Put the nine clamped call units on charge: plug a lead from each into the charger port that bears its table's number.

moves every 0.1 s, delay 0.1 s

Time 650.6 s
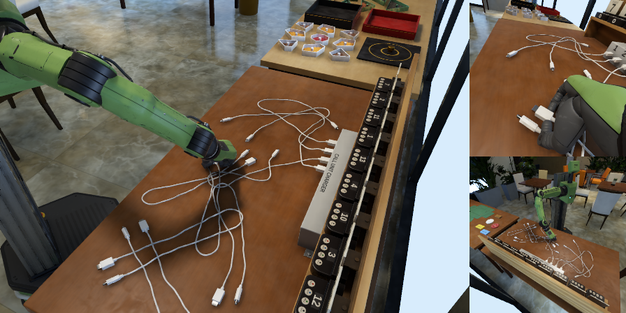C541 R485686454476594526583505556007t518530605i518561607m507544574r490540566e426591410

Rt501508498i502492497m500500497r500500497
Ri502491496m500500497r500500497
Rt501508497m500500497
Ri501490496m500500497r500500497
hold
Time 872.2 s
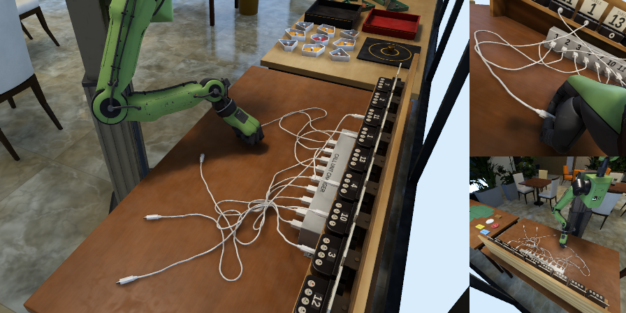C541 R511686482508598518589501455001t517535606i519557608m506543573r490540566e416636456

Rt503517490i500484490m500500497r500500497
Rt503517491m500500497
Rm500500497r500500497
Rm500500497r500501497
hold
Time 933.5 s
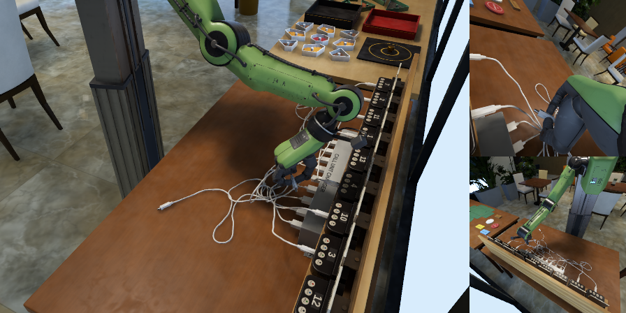C541 R534651400506600505403507478000t517535606i519555608m507544563r490542556e494584438

B483499542
R500501499 B489500528
B495500513
R501501498500501500500
hold
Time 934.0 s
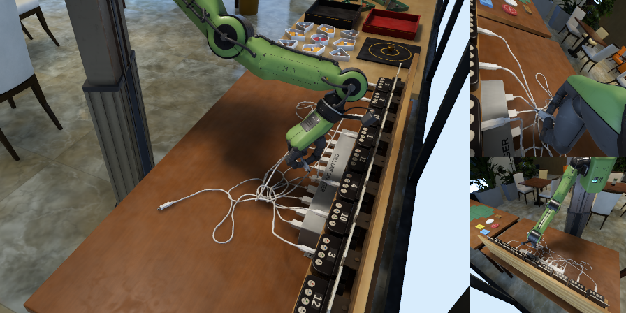C541 R541651413505600505406506467000t517535606i519555608m507544563r490542556e497585448

hold
hold
hold
R505499510502493499500
R510498518504485497500
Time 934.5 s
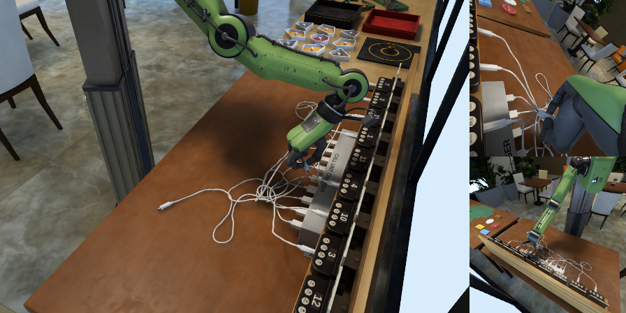C541 R541651412505600505406507467000t517535606i519555608m507544563r490542556e497584448

R512498522504482495500
R511498520503482494500
R510499519503482494500
R510500517502483493500
R511501515501483492500
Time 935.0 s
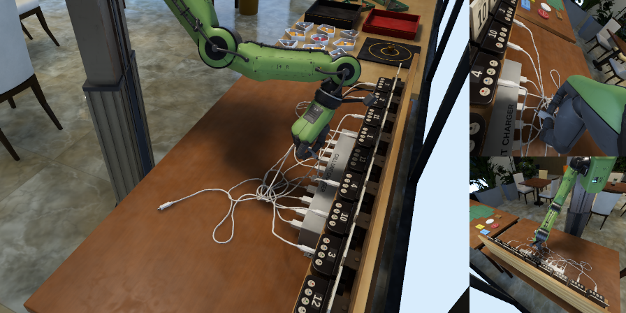C541 R547650423512598514422518440000t517535606i519555608m507544563r490542556e491592451

R511502513501483491500
R512503512500484490500
R513504509499485489500
R515506504499486489500
R518509499499487490500t504517490m500501499r500501500
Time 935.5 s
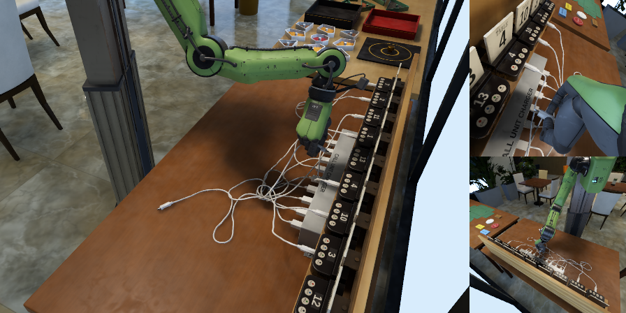C541 R553651429524595519447529420000t517535606i519555608m507544563r490542556e483599453

R519510495500492493500
R517509494
R511505496501500498500
R504502498500500499500
hold
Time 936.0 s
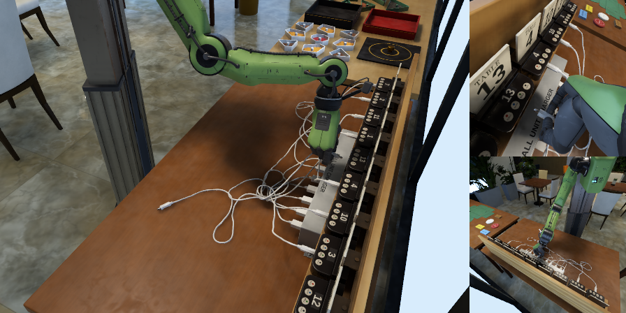C541 R561655427530593521458533416000t518535606i519555608m507545562r490543556e485598454

hold
hold
R504500498500499500500
R508500497500498499500
R509500497500498499500
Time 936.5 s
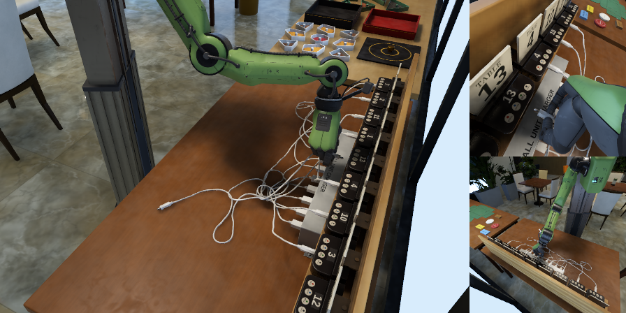C541 R562655426530593522459533415000t518535606i519555608m507545562r490543556e485598454

R506500497
R505499498
R504500498500500500500
R505500498
R505500498
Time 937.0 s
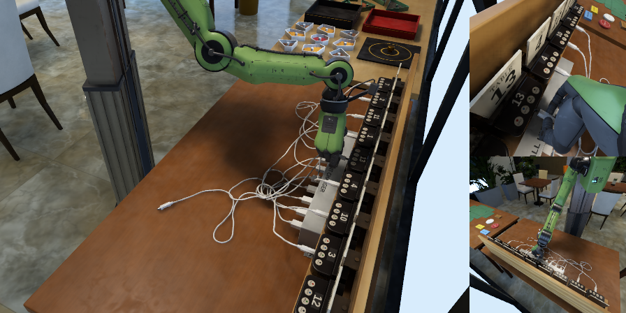C541 R565655425530593523460534415000t518535606i519555608m507545562r490543556e488595454

R504499498500500500500
hold
hold
R503500499
R505500498
R506501498
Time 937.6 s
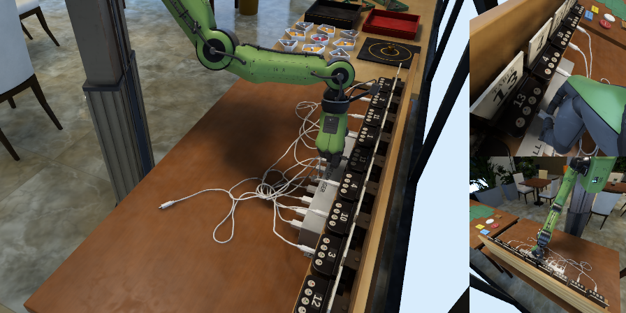C541 R566655425530593523460534415000t517535606i519555608m507545562r490543556e489595454

R507501498501500499500
R509500498
R510499498
R511499498
hold
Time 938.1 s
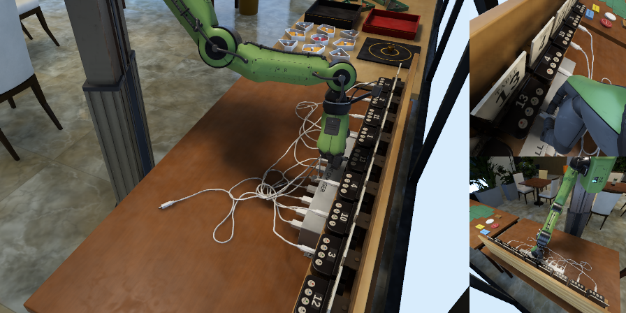C541 R567656424530592523460535415000t516536605i519556608m507545562r490543556e491593454

R507500499
Rt506516492i504483488
hold
Rt504512494i503486491
R506500500t501504498i501495497
R504500501t500499500i500501500
Rt500498500i500502500
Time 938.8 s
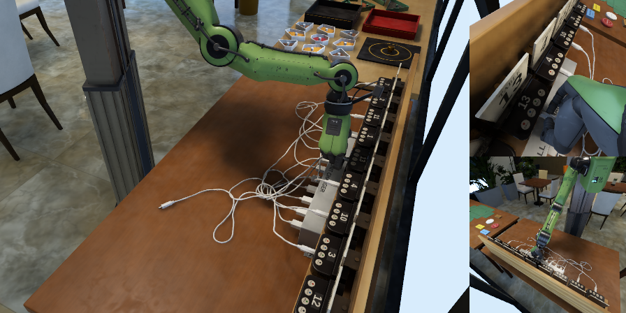C541 R568656424531592524460535415000t516536605i519556608m507545562r490543556e492593454

Rt501496501i500502500
R501499501t500495501i500502500
R499495501t500497500
R497488502499500501500t500500499i500501499
R494482503499501502500t500501500
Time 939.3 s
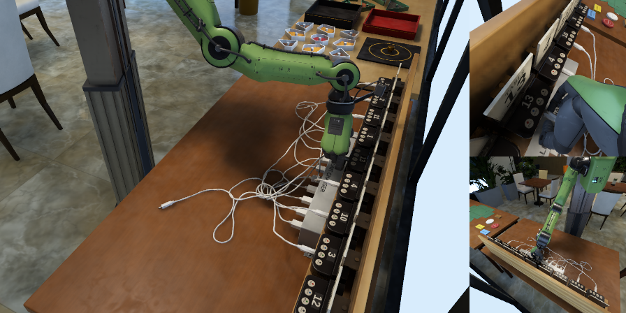C541 R569655424531592524460535415008t516531606i518562609m507545562r490543556e492593454

R486478506499503503500t500501500
R476478509498506504500i499501500m500499503r500499502
R463489512498510504500t501500500m500498507r500498506
R453502513498513505500t501499501i500501500m500498507r500497507
R448512514497515504500m500499507r500498506
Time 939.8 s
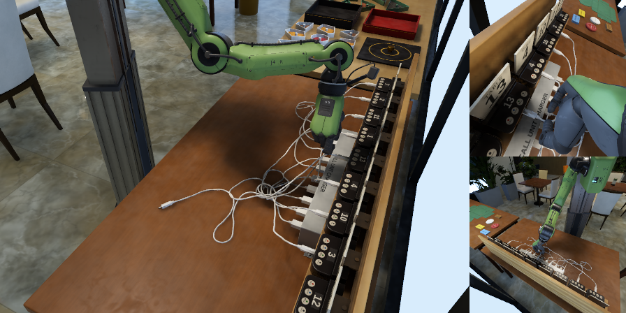C541 R559646428528594518452531418006t516532605i518562608m507544565r490542558e484598453

R448516513497515502500m500500505r500499504
R449518514497515501500
R449518514497514501500m500501502r500500502
R449517513497514501500
R448517513497514500500
